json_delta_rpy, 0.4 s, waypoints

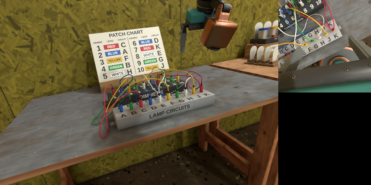R 364 -112 244, 36 -21 -91, -50 -87 0, 110. Camera 4 355 312, 81 -46 -36, -53 -84 -11

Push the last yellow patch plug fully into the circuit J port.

{"arm": {"position": {"x": 0.4, "y": 0.4, "z": 6.4}, "rotation": {"roll": 0.0, "pitch": -0.1, "yaw": 0.0}}}
